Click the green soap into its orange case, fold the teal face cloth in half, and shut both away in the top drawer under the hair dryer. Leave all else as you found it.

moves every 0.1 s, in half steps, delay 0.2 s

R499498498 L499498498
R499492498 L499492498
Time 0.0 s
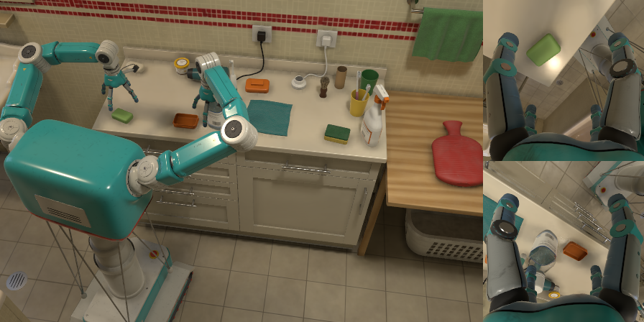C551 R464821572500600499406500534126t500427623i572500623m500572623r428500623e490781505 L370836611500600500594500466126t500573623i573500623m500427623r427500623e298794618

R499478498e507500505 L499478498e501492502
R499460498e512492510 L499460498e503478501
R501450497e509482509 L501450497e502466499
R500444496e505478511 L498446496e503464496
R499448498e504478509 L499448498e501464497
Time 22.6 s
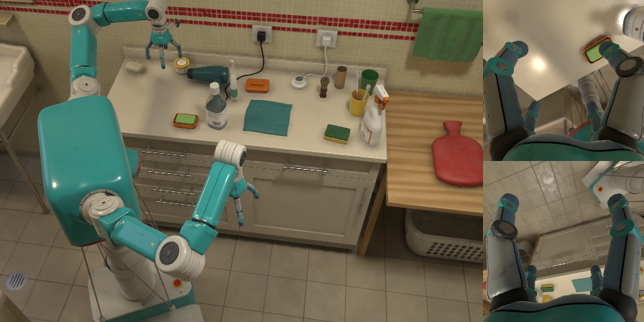C551 R485800456499600500468500595126t500427623i572500623m500572623r428500623e454771395 L415813642500600500600500503110t500562623i562500623m500439623r438500623e344776648

hold
B503500498
B512500492
B524499481
B536499474
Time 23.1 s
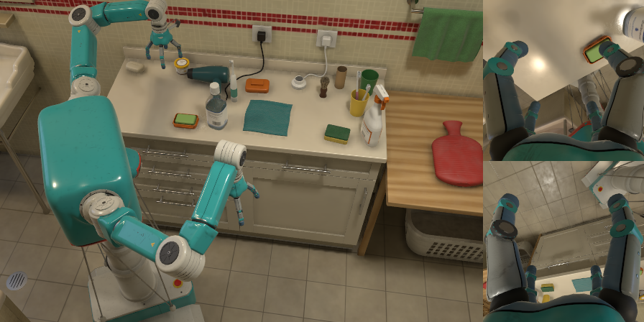C551 R486800455500600500469500595126t500427623i572500623m500572623r428500623e456771394 L417813642501600500600499502110t500562623i562500623m500439623r438500623e348775649

L508500498 B547499469
R500498500 B555499462
B560498458
B562497457
B561496459
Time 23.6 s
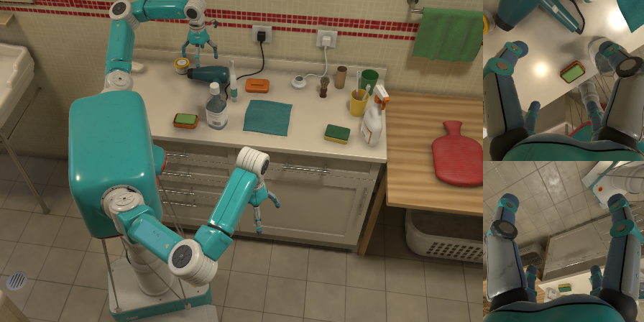C551 R504800446499600500482500598126t500427623i572500623m500572623r428500623e465771390 L461813641500600499599500488110t500562623i562500623m500439623r438500623e393776657

B557495466
B550494477
B540493491
R498496502 L494496501 B528493502
R492494502 B515492511
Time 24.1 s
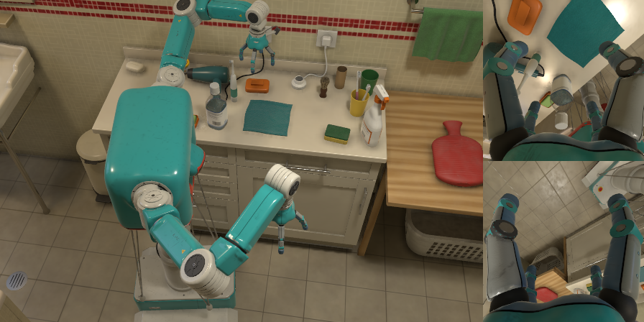C551 R521801432499600500500500600126t500427623i572500623m500572623r428500623e471771384 L513813631500600499596500471110t500562623i562500623m500439623r438500623e447776660

R490494501
hold
hold
hold
hold
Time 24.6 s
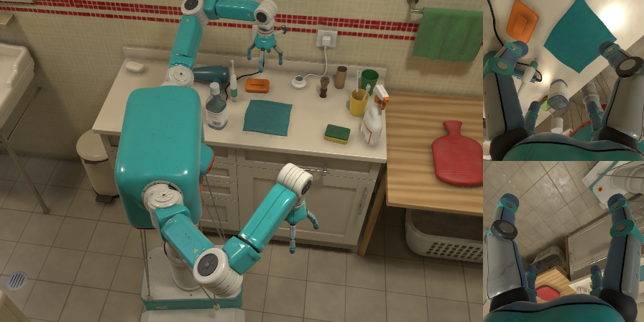C551 R526800434499600500498500600126t500427623i572500623m500572623r428500623e478771385 L514813633500600499596500473110t500562623i562500623m500439623r438500623e448775660

hold
hold
hold
hold
hold
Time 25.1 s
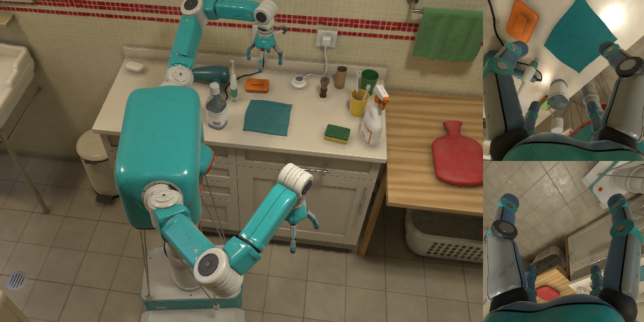C551 R526800434499600500498500600126t500427623i572500623m500572623r428500623e478771385 L514813633500600499596500473110t500562623i562500623m500439623r438500623e448776660

L496508511500498500500t500501500i501500500m500499500r499500500 B500500500
L493524524500496500500t500502500i502500500m500498500r498500500
L491546541500494500500
L486562556500492500500t500502500i502500500m500498500r498500500
L484570565500490500500
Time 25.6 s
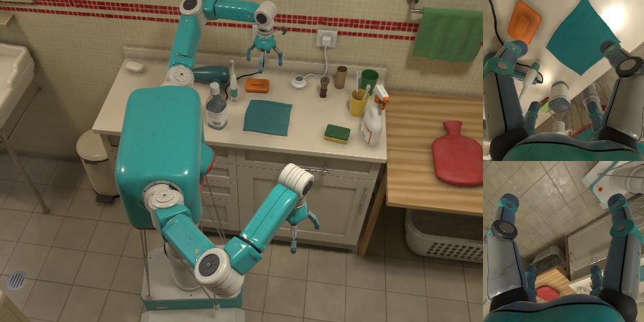C551 R526801434499600500498500600126t500427623i572500623m500572623r428500623e478771385 L513819638500600499597500476113t500563623i563500623m500437623r437500623e445776660

L487574569502490500500t500502500i502500500m500498500r498500500
L487574569502488500500t500501500
L486574567500488500500t500501500i502500500m500498500r498500500
L486574565500490498500
L487576560502492498500
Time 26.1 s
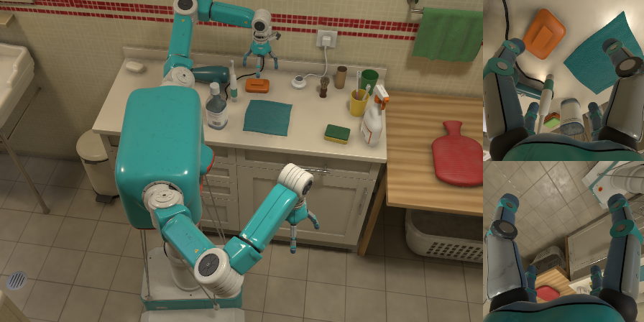C551 R526800434499600500498500600126t500427623i572500623m500572623r428500623e478771385 L510839656499600500599501485118t500566623i566500623m500434623r434500623e438776661

L489578543502494500500
L493578522500496500500
L498562509
L498540502
L498518500
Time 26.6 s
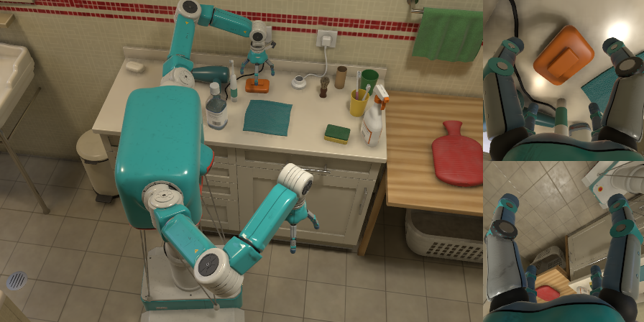C551 R526800434499600500498500600126t500427623i572500623m500572623r428500623e478771385 L508860666500600500600500490119t500566623i567500623m500434623r433500623e440780662

L498504500
hold
hold
hold
hold
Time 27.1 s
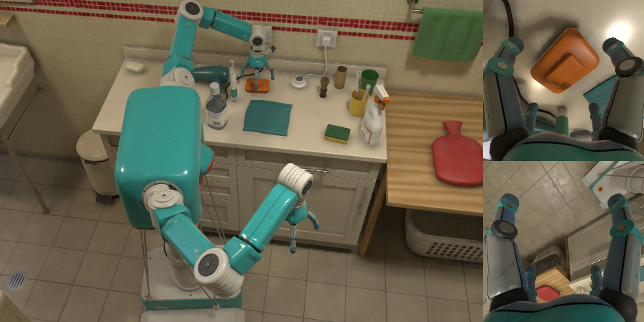C551 R526800434499600500498500600126t500427623i572500623m500572623r428500623e478771385 L508863666500600500600500490119t500566623i567500623m500434623r433500623e441781662

L500496500
hold
L500496500
hold
hold
